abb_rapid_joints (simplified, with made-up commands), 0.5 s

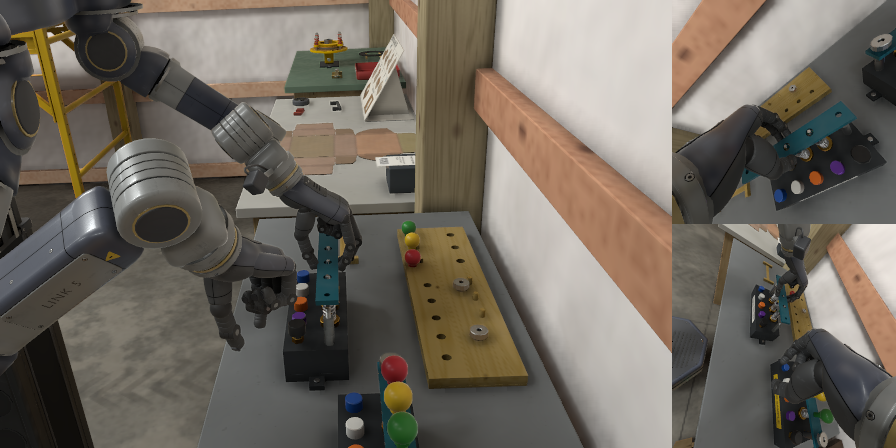R joints 85 48 -62 110 85 -101 -47, 365 -295 212, 0 0 -100, 46 89 0, 15, tips 15 25 124, 16 68 126, 6 43 74, -10 40 66, -22 39 60. L joints 12 51 -80 103 16 -98 74, 444 -23 143, 0 0 -100, -100 -1 0, 27, tips 15 -26 124, 24 -68 125, 7 -68 125, -10 -42 56, -22 -42 51. Torso joints 677. Base. Camera 481 -848 598, -2 90 -43, 100 1 -4
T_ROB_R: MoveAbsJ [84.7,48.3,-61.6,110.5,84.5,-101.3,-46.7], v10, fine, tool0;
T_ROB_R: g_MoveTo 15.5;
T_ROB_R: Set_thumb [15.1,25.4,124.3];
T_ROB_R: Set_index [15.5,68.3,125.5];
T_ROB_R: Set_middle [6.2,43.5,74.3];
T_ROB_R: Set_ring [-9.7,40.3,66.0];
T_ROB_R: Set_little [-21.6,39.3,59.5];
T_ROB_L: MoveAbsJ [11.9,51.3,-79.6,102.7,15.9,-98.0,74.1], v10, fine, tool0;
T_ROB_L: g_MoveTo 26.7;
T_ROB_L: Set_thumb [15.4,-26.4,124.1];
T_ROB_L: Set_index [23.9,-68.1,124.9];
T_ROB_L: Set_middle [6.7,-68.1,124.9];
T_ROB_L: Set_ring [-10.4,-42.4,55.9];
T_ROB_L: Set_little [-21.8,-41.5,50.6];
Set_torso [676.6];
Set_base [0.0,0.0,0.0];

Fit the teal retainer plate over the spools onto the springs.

T_ROB_R: g_MoveTo 15.2;
T_ROB_R: Set_thumb [15.3,25.2,124.4];
T_ROB_R: Set_index [15.4,67.6,125.4];
T_ROB_R: Set_middle [6.1,43.4,73.6];
T_ROB_R: Set_ring [-9.8,40.3,65.8];
T_ROB_R: Set_little [-21.4,39.5,59.5];
T_ROB_L: MoveAbsJ [12.6,49.9,-81.0,102.0,14.4,-96.4,74.3], v30, fine, tool0;
T_ROB_L: g_MoveTo 11.7;
T_ROB_L: Set_thumb [18.0,-51.7,116.1];
T_ROB_L: Set_index [22.4,-56.2,121.7];
T_ROB_L: Set_middle [5.9,-55.1,119.9];
T_ROB_L: Set_ring [-10.6,-42.6,55.6];
T_ROB_L: Set_little [-21.4,-41.5,50.6];
